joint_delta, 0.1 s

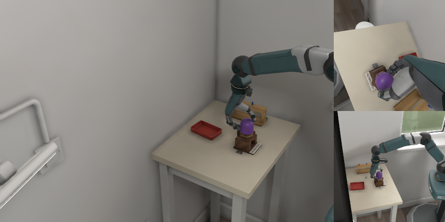R joints -9 32 81 64 -36, 586 73 108, -38 -42 -83, 60 57 -56, 54, tips 14 11 124, 21 79 126, 4 79 126. Torso joints 473. Camera -292 991 923, 72 -46 -51, -57 -82 -5

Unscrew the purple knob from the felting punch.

R501421626341499511t501494500i500507500m500507500
